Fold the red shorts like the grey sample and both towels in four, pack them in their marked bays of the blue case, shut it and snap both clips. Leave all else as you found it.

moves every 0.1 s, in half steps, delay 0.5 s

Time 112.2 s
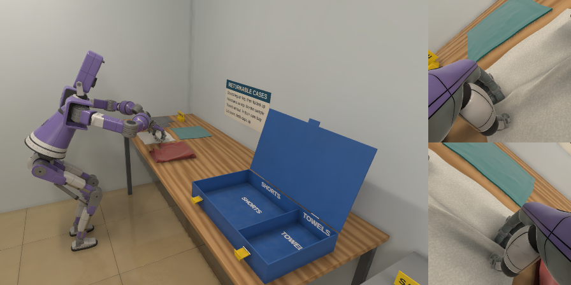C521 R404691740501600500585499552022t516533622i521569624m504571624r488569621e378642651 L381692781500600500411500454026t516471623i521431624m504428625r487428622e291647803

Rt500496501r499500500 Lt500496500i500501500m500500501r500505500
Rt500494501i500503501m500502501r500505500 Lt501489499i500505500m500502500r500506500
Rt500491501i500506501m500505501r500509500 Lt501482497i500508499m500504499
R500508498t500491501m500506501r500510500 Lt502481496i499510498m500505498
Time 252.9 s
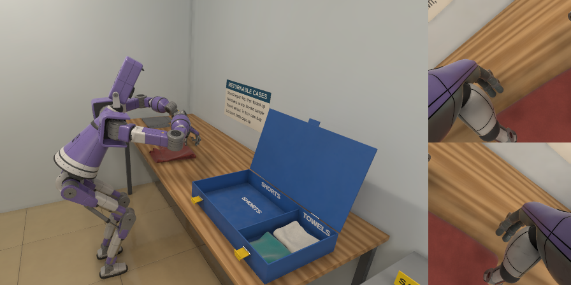C521 R472672677490599494590512543058t515511625i524585626m506582626r489540566e456634593 L452672718489599494410488457064t515493625i524414625m506414625r490459566e370621751

Rt500498500m500502500r500500501 Lt500496500i500502500m500503500r500500499
Rt500499500 Lt500500499i500500499m500501500r500501500
Rr500500501 Lt500498500i500501500m500501500
R504510506 L504510502t500499500i500499500m500499500
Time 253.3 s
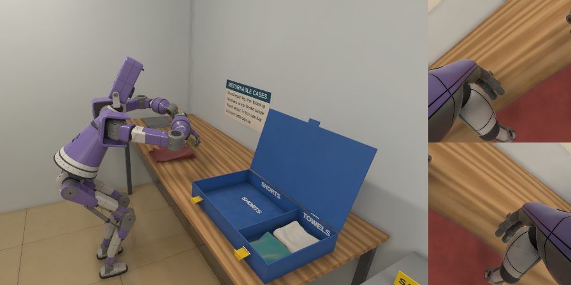C521 R472675677488599493590514542051t515514624i524582625m506579625r490540566e456634595 L453675718488599493410486458055t515490625i524420625m506419625r490459566e371622750

R511522511 L512522505
R511530511 L514530505
R509530509 L510532505
R506532505 L506532501500500500500
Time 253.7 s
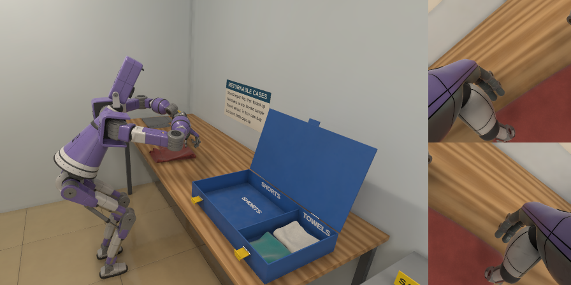C521 R472675677488599493590514542051t515514624i524580626m506580625r490540566e456635595 L453675718488599493410486458051t515487624i524421625m506421626r490460566e371622750

R502532502500500502500 L502534502
R502532500 L502532500
R500534500500500500500 L500532500
R498524500 L500522500e504504498
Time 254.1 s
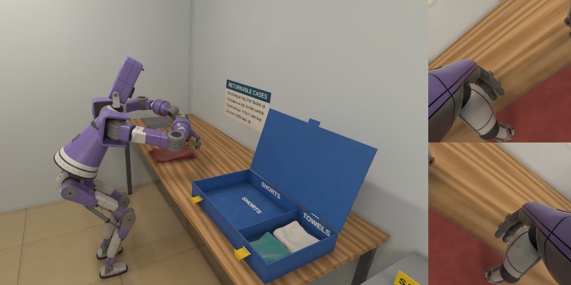C521 R474680679488599493590514542052t515513624i524580626m506581625r490540566e456636596 L455679719488599493410486458051t515487625i524420625m506420626r490460566e372625750

hold
L500500500
R500500500 L500500500
hold
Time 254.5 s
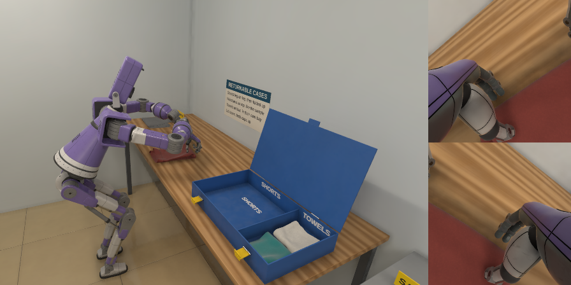C521 R474686680487599493590515542052t515513624i524580626m506581625r490540566e455640597 L456686719488599493410486458051t515487625i524420625m506420626r490460566e373628749

R500502500 L500502500
R500504500 L500504500
R500506500 L500508500
R500508500 L500508500
R500506500 L500506500
R500506500 L500506500
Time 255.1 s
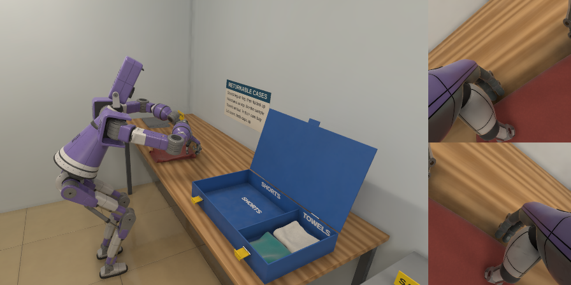C521 R474689680488599493590514542052t515513624i524580626m506581625r490540566e455641597 L456689719488599493410486458051t515487625i524420625m506420626r490460566e373629749

R500506500 L500508500
R500508500 L500508500
L500508500
R500506500 L498508500
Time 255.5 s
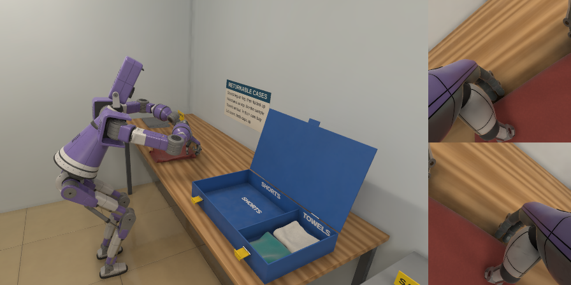C521 R474690680487599493590514542052t515513624i524580626m506581625r490540566e455642596 L456690719488599493410486458051t515487625i524420625m506420626r490460566e373629749

Ri500501500 L498508500
hold
R500508500 Li500499500m501499500
Ri501502500
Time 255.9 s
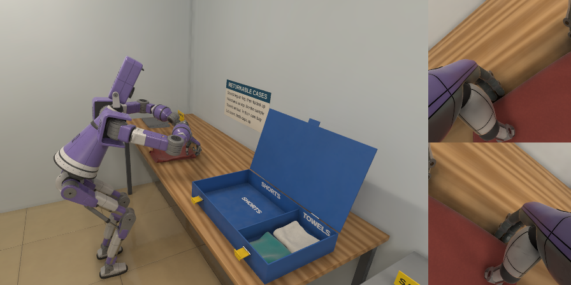C521 R474691680488599493590514542052t515513624i523580626m506581625r490540566e455643596 L456691719488599493410486458051t515487625i524420625m506420625r490460566e373630749

hold
L500508500
Lt500501500m500499501
Rt500501500 Lm500498501
Rt500502500i501500500m500499500 L498508500498500502500t500498500i500501501m500500501
Rt500504500i500499500r500500499 Lt500496499i500501500m500501500
R498508498498500502500t500509500i500496500m500496500r500500498 L496510500498500504500t500491499i500504500m500504500r500499498
R496508498496500504500t501516498i499492500m500493499r500500497 L496510498t501484498i500508499m499508499r500500497
R494508499t501521496i499489499m500490498r500500497 L494508499497500506500t501480497i499511499m499510498r500500497
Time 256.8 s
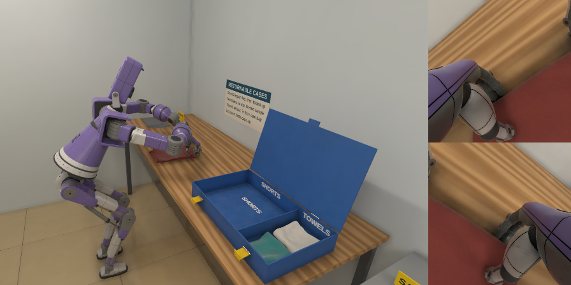C521 R474691680488599494590514542052t515513624i524579625m506581625r490540566e455643596 L456691719489599493410487458051t515487624i524420625m507420625r490460566e373630749

R496508498496500504500t501520496i499488499m500490498r500500497 L494508499t501480496i499513499m500510498r500500497
R496506496496500504500t501510498m500494499r500500497 L496508498498500504500t501490498i500507499m500506499r500500497
R498506496498500504500t500503500r500500497 L496508498498500504500t500496500i500505500r500500497
R498506498498500504500m500498501r500500497 L496508498498500504500t500500501r500500497
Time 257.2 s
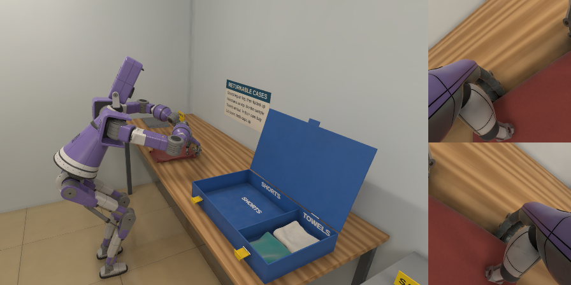C521 R474691680488599493590514542047t515517624i524579625m506578625r490540565e455643596 L456691719488599493410486458046t515483624i524420625m507422625r490460565e373630749

Rt500499501m500499501r500501497 L496508498498500504500t500501501i500502500m500502500r500499497
R498508498496500504500m500498501 L494508499498500504500t500500501i500503500m500503501r500499497
R496508496t500502500i500497500m500497500r500501498 L492508497499500506500t500499500i500503500m500503500
Rt500503500r500501498 Lt500497500i500504500m500504500r500499498
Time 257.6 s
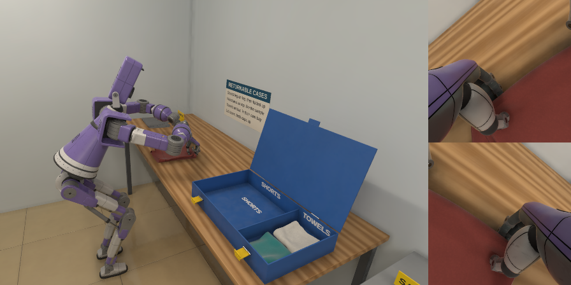C521 R473691679485599491589517541020t516533622i523567624m506569623r490540561e455643597 L455691719486599491411483459021t516467622i523431624m506431624r490460561e373630749

R496508496498500504500t501509498i500494499m499494498r500501499 L494510497498500504500t501492498i499507499m500506499
R496508496496500504500t501511497i500493499m499493498r500501499 L494510497496500504500t501491498m500506499r500498499
R494508497496500504500t502515495i499490498m499491497 L494510499t501485495i499509498m500509497
Rt502515495i499491498m500491498r500501499 L494508499498500504500t501485495i499509498m500509497
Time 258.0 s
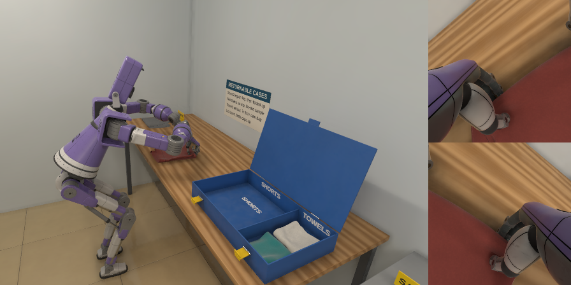C521 R473691679483598491589520541020t515532623i523567624m506568624r490541558e455643597 L454691718484598490411481459020t516468623i523432625m506432624r490459558e373630749

R496508494496500504500t502516494i499490497m500491497 L494508499499500506500t501484494i499510497m500509497
R496508494 L494508497m499508497
R496508496t502515494i499490497m500491497 L494510499498500504500t501485494i499509497m499508497
R496508496498500504500 L494510499498500504500m499508497
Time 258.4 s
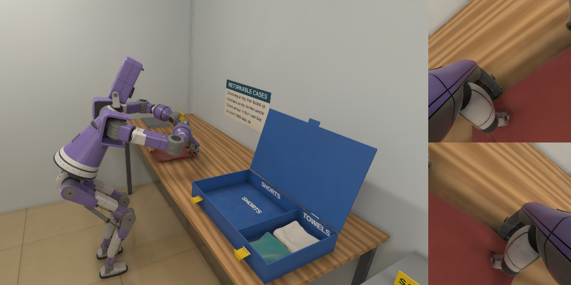C521 R472691679481598490589522541013t516536622i523563624m506564624r490542557e455643598 L453691718482598489411479459013t516465622i523436625m506436624r490457556e374630749

R496508496t502516494i499490497 L494508499498500504500t501485494i499510497
R496508496496500504500i499490497m499491497 L492508497498500504500m500509497
R496508496i498490497 L492510497498500504500
R494510497496500504500t501517494i498489497m499490496 L494510499498500504500t501484494
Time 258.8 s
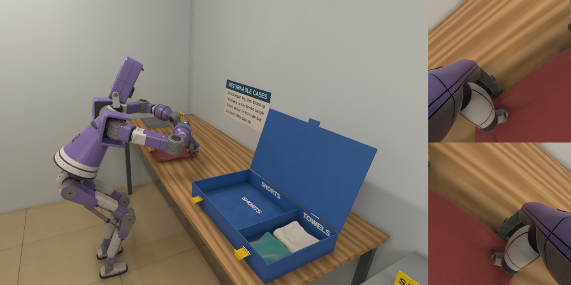C521 R471691678479597488588524541007t516539621i523561624m506561623r490543556e455643598 L453691718479597488412476459006t516460621i523439624m506440623r490457556e374630748

R494508497 L494508499498500504500i499510497
R494508495t502518493i499489497 L494508497
Ri498488496m499490496 L494508499t501483494i499511497m499509497
Rm499489496 Lt501483493m499510496
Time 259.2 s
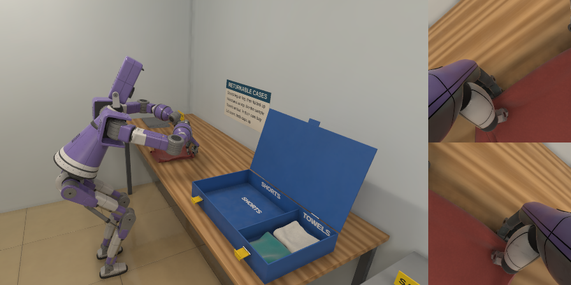C521 R470691678477596487588527540006t516540622i524560624m506560624r490543556e455643598 L452691717478597487413474459005t516460621i523440624m506440623r490457556e374630748

Ri498488496
Rt502519492 Lt501482493i499512496
hold
Ri498488496m500489495 L496508498m500510496
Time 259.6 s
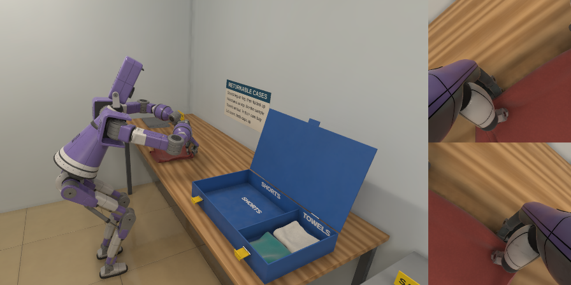C521 R469691678476596487587528540005t516540622i524560625m506560624r490543556e455642598 L451691717476596486413472459005t517460622i523439624m506440624r490457556e374630748

R498508498 Li498512496m500511496
hold
Ri499487495 Lt501481492
R498502496 L496504498
R496482494500500496500t502520492 L494484497502502498500
R494460495503500494500 L492462495504502496500i498512496m498511495
R492446495503500492500 L490448495505500494500
R492444495503500492500 L492442495505500492500t501480492i498512496
R492444495503500492500m499489495 L492444495505500492500
